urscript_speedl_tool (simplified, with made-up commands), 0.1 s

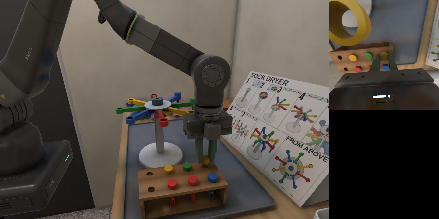R 97 291 393, 0 100 0, 99 0 15, 22. Base. Camera 396, -1 36 93, 100 4 0

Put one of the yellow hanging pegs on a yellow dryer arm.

speedl(in_tool([0.007, -0.003, -0.193, 0.00, 0.00, 0.00]), a=5)
rq_move(255)
set_base([0.000, 0.000, 0.00])
